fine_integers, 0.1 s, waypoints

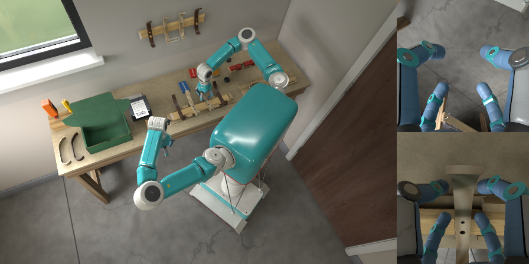R 406 -139 39, -3 2 -100, -95 -31 3, 47, tips 0 -30 123, 30 0 123, 0 30 123, -30 0 123. L 296 330 205, 0 0 -100, -42 -91 0, 56, tips 0 34 123, 35 0 123, 0 -35 123, -34 0 123. Base. Camera -170 663 1363, 29 -38 -88, -78 -62 1
40615,-13949,3858,25430,-18379,-611,4662,0,-2993,12326,3022,0,12298,0,3009,12309,-3006,0,12331,29552,32985,20502,-30668,6791,66,5579,0,3439,12303,3451,0,12267,0,-3480,12332,-3434,0,12268,0,0,0

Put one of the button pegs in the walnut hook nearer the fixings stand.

40551,-14500,8016,25374,-18457,-540,4710,0,-3015,12312,3099,0,12292,0,3012,12284,-3058,0,12288,29518,32982,20515,-30666,6790,62,5565,0,3362,12253,3516,0,12243,0,-3469,12338,-3404,0,12274,-63,-1,0
